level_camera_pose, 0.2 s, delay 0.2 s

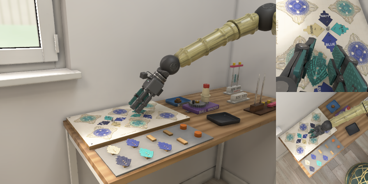R -9 304 872, -64 76 -11, -19 -1 98, 35. Base. Camera 390, 0 27 96, 100 0 0
R498576468436576489481499598035 B500500500

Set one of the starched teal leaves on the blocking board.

R495578477441575471455499589031
